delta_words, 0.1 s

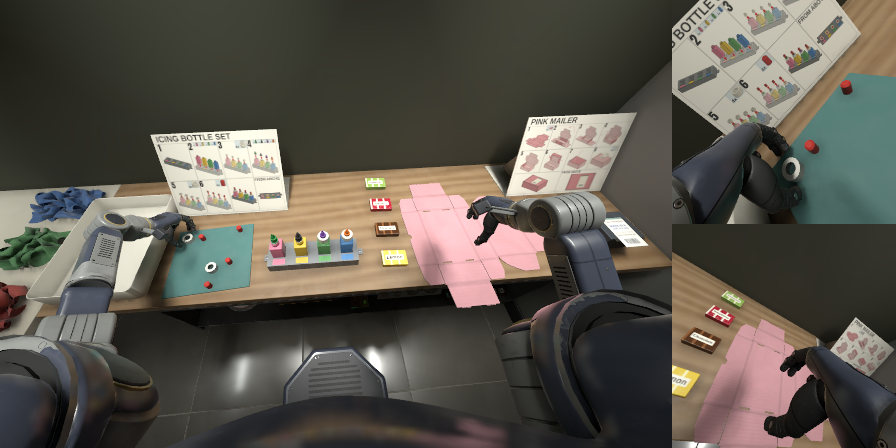R 372 493 333, 0 100 0, 18 0 98, 68, tips 15 5 125, 24 88 125, 6 89 125, -10 41 66, -21 39 60. L -534 673 420, 1 100 0, -18 0 -98, 53, tips 15 -12 124, 24 -80 125, 6 -81 125, -10 -40 66, -22 -39 59. Base. Camera 711, 0 82 57, 100 0 0

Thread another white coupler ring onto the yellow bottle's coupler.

R right 0 close 1t500500500i500500500m500500500r500500500l500500500 L right 2 open 1t500501500i500500500r500500500l500500499 B500500500
